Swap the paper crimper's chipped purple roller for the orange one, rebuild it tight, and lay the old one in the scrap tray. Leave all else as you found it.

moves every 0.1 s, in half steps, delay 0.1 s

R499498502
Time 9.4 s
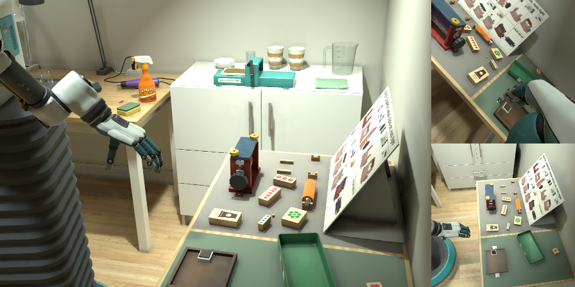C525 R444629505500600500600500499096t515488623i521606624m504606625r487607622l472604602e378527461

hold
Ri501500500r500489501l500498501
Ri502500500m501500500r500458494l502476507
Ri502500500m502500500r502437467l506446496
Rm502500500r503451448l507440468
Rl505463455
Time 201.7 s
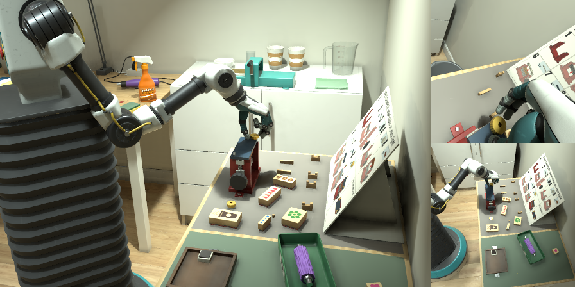C525 R523648588500600499592500538031t515524625i523570625m506570625r490542563l479539557e428627562

R498496503502382501500
R497498501502382501500l500500501
R498494499501382503500r500499501l500500501
R497496501501384503500
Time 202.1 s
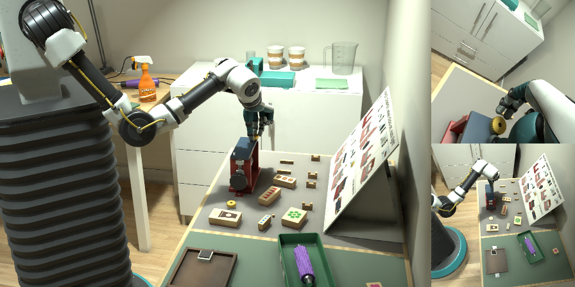C525 R523648588501600499535501594031t515524625i523570625m506570625r490541565l479539559e440621548

R498494503502384504500t500504500i500498500m500497500
R496494502502406504500t500506500i500495500m500495500
R496492502502436501500
R496494500500466500500t500504499i500499500m500499500
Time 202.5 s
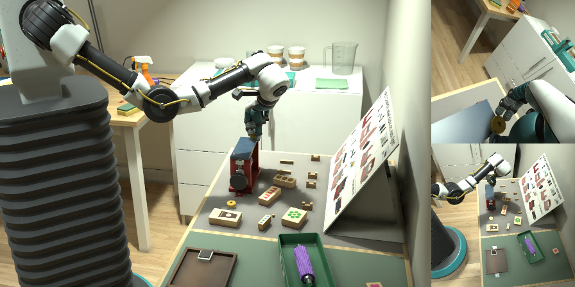C525 R523648589500600500465500593025t515527625i523567625m506566625r490540566l479539559e456607554

Rt500502499i501500500m500499500
R496496500500524500500t499502499i500498500
R497496501500562500500i500499500
R496498500500594500500t500508498i499497499m500497499
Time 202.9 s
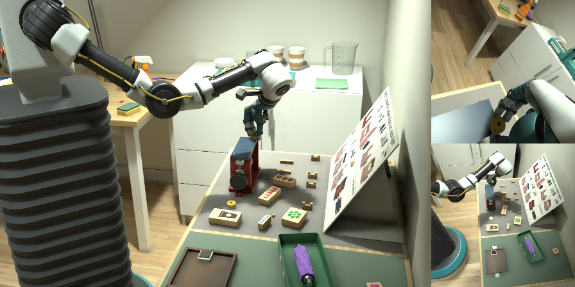C525 R523648588500600500466500594023t515528624i524565626m506565625r490540566l479539559e458605556

R495496501500610500500t502513497i499494499m500495498r500500497l501500497
R495498501500618500500t503515496i499492498m500494497
R496498502500618500500t504513497i499493498r500500497
R497496505501618498500t504511497i499494498m500495498r500500497l501500497
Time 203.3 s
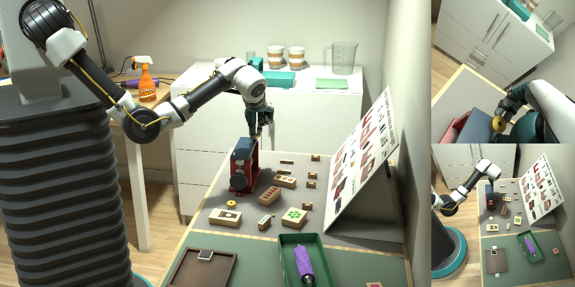C525 R523648588500600499541501591019t513530624i524565626m506563625r490540563l479539557e443619547

R498496503501614498500t504509498i499496499m500497499
R498496503500614500500t504507499i499497499m500498500r500500497l500500498
R498496503498612499500t504506499r500501497l500501498
R498498503497614501500t504505499i500498499m500499500r499501498l500501499
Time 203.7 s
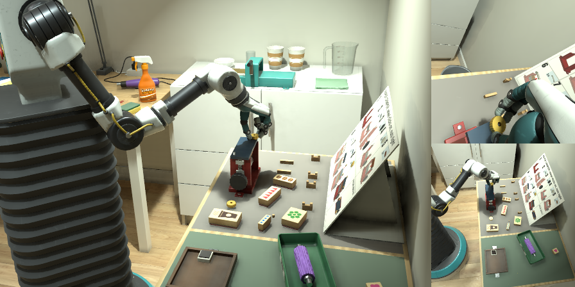C525 R523648588499600501594500533020t514529624i523565625m506563625r491540560l479539554e430627558

R500496504497616501500t503504499r499501500l500501500
R500496504497616501500t502503500i500498500r500500502l500500502
R500496504496618500500
R500498504497618501500t503505499
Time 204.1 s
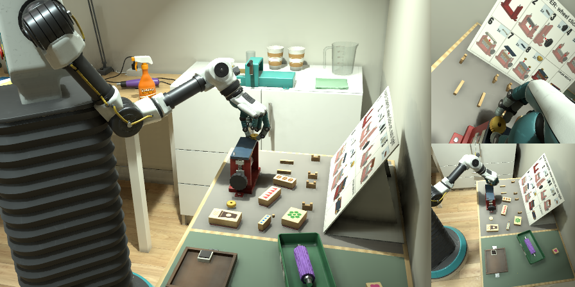C525 R522648588500600501589501455021t514528625i524565625m506563625r490541560l479540554e427624575

R500498504497620501500t503505499r500500501
R499496502497616501500t502504499m500499500l500500501
R499496502497610501500r500500501
R499496502499584502500t502503499r500500502l500500501
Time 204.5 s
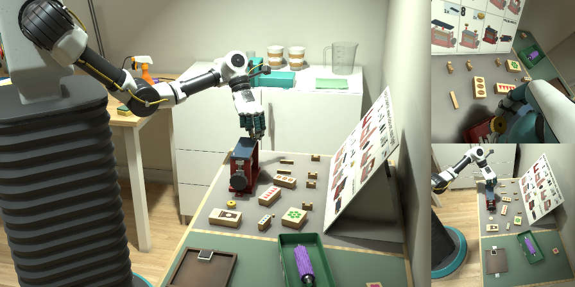C525 R523648588501600501528501404021t514528625i524565626m506564625r490541561l478540555e439613585

R497494501499546502500i500499499m500499499l501500501
R497494501499516502500m500499499l501500501
Rm500498499
Rt501507499i499498500m500496499
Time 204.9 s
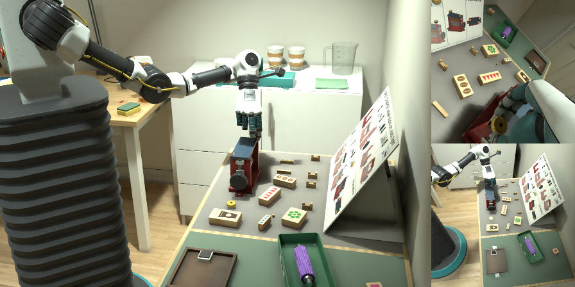C525 R523648589500600500498500400022t515528624i524565625m506565625r490541563l479540557e447604587

R496496500499498502500t501508499r500500499l500500499
R497496501499486502500t500503500i500499500m500499500
R497496501500468500500t500498500i501501500m500501500r500500501l500500501
R497498501501436498500t500496500i501504500m500504500r500500501l500500501
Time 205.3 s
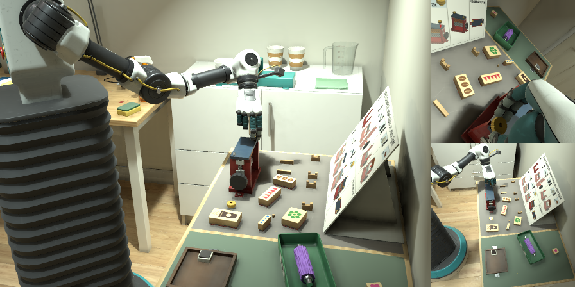C525 R523648589499600500505500400022t516528625i524565625m506565626r490541562l479540556e447604587

R496498500500408500500t499496500i500504500m500504500
R496498500500390500500i500502500
R497496501500382500500i500501500m500502500r500500501l500500501
R497496501499382497500i500501500r500500502
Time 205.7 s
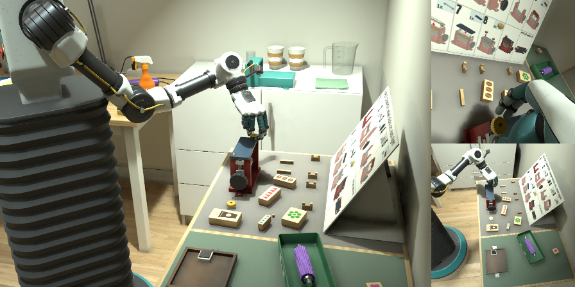C525 R523648589499600500565501424030t515524625i524568625m506569626r490541563l479540557e435617583

R497496501499382497500l500500501
R497498501501382498500i500501500l500500501
R499498502500380500500r500499501
R499496502500382500500
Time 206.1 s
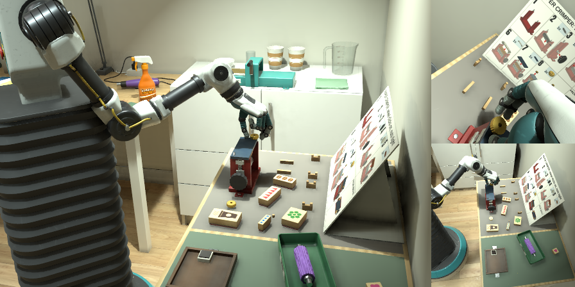C525 R523648588500600500600500496031t515524625i524569625m506570626r490541565l478540558e426626572

R497496501500384500500l501499501
R497496501502384501500
R497496501503382502500
R499496502503380502500
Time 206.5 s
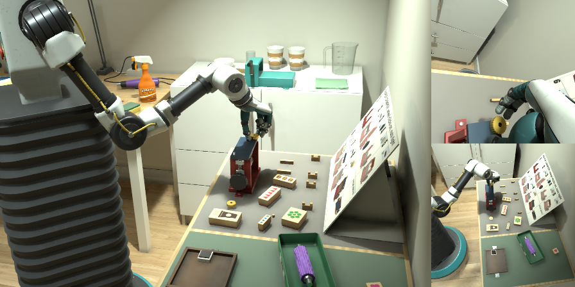C525 R523648588501600499571501570031t515524625i524570625m506570626r491540566l479539560e432626554

R499496502502380501500
R499496502502382501500
R497494501501386503500t500503499i500499500m500498499
R496492502501404503500t500507499i500495500m500494499
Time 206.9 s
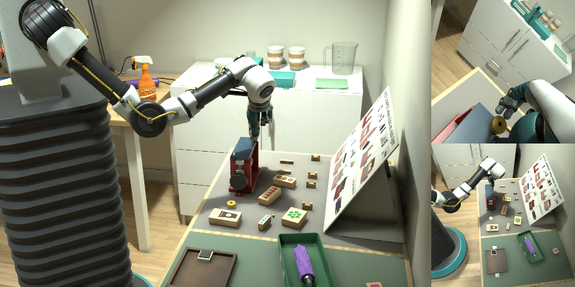C525 R523649588501600499497501600031t515524625i524570625m506570626r491540566l479539560e448615549

R496492502501432503500m500495500
R496496500502462501500i500495500m500496500
R496496500500484500500t500503499i499499500m500500499
R496496500500518500500t501514496i499495498m500496498r500501498l500501498
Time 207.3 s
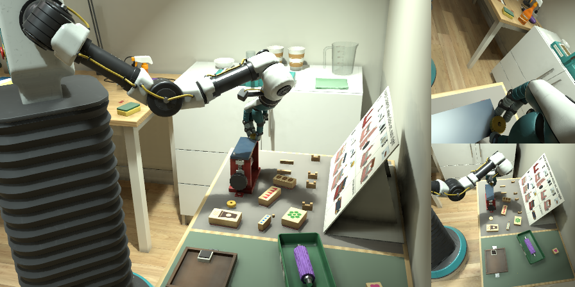C525 R523648588500600501456500590022t516528624i524565626m506565625r491540566l479539560e459604556

R497496501499558502500t502523492i498490496m500491496r500500497l500500497
R497496501500590500500
R496496502500608500500t502522493i498489497m499491497r499500497l501500497
R496496502501614498500t502518495i498491498m499493498r499500497
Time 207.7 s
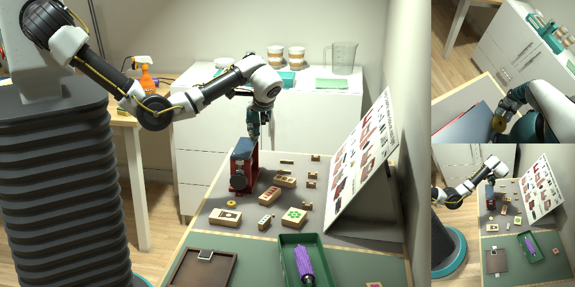C525 R523648588500600500498500600019t515531624i524564625m506564624r491540563l479539557e452612550

R497496505500618500500t502520493i498489497m500492497r500500497l501501498
R498496503500618500500t503523491i498488496m500490496r500500497l500500498
R500496504500616500500t503524491l500500498
R500496504498614499500t504523492i499489497r500501497l500500498
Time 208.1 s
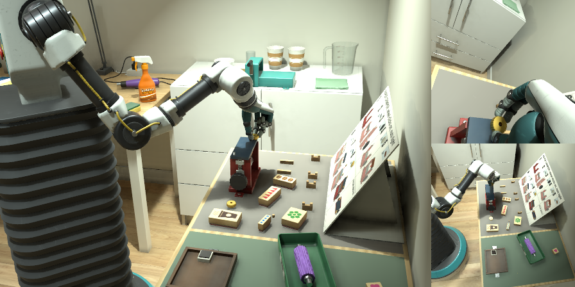C525 R522648588499600500572500570018t514531624i523564625m506563624r490540560l479540554e436624550

R501496503498612499500t504522492i499490497m500491497l500501498
R499496502498614499500t503521493i499491497m500492497
R501496503497616501500t503519494i498492498m500493498r500501499l500501499
R501496503497614501500t503517495i498493498m500494498l500501499
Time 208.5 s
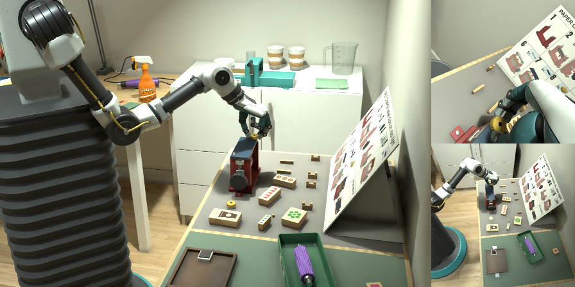C525 R522648588500600501600500498018t514530624i524563625m506563624r490541557l479540552e426627566

R501496503497604501500t503515495i498494498m500495498r499501499
R499496502496580500500t504514496i499495498r499501499
R499496502496544500500t504513496m500496498r500502499
Rt505516495i499494498m500494497
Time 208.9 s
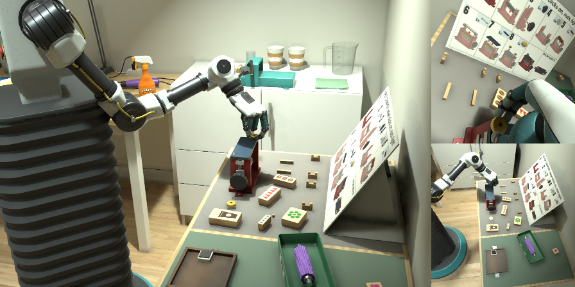C525 R523648589500600500579500438019t514530624i524564625m506563625r490542556l478541551e429622579

Rt505520494i499492498m500492497r500501500
Rt506524491i498490497m499490496
R500494500499504502500t506526491i498489497
R500496500499538502500t506525491i498490497
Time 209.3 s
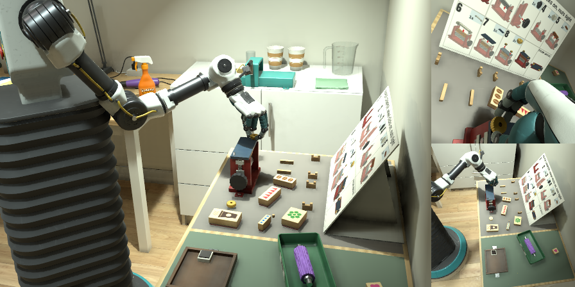C525 R522648589500600500577500436018t514530624i524563625m506563624r490543556l478541551e429621580

R500496500499576502500t506524491m500491496
R499494502499566502500t506522493i498492497m500493497
R500494500497530501500t506519493
R498494499t507518494i499493498m500493497
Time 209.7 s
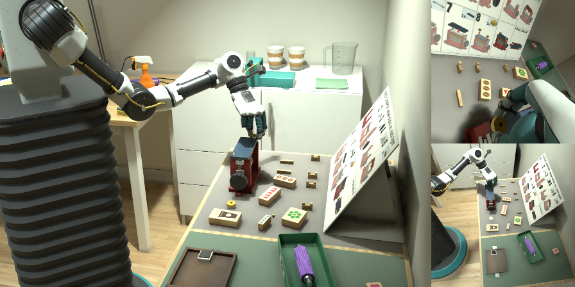C525 R523648589500600500548500412018t512530624i524563625m505563624r490543556l478541551e436615584

Ri499494498
Rt509520494i499493498
R498496499500520500500
R498496499502562501500
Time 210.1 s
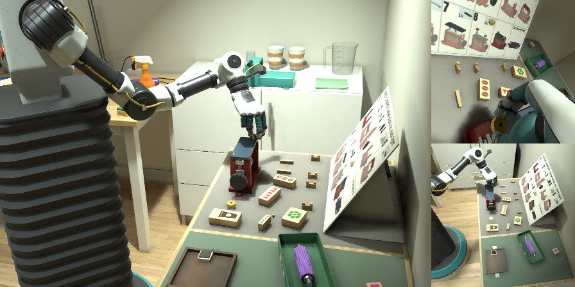C525 R523648589500600500547500412018t513530624i524563625m505563624r490543556l478541551e436615584

R498494499499576502500
R498494499498550503500
R497494498498518503500
R497494498499504502500t510519494i498493498m500491497
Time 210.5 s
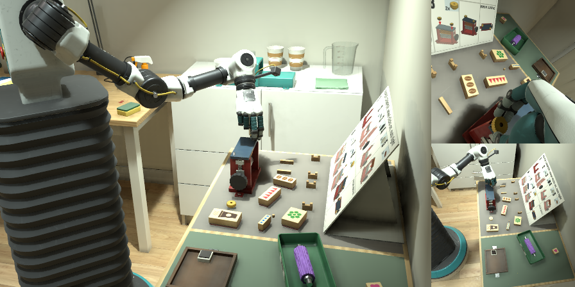C525 R523648589500600500511500401019t512530624i524563625m506564624r490543556l478541551e444607586

hold
Rt509515495i498494498m500493497
R497494498499488502500t503506499i499498499m500497499
R498496499500468500500t500499500i500501500m500501500
R497496501500440500500t500498500i501503500m500503500
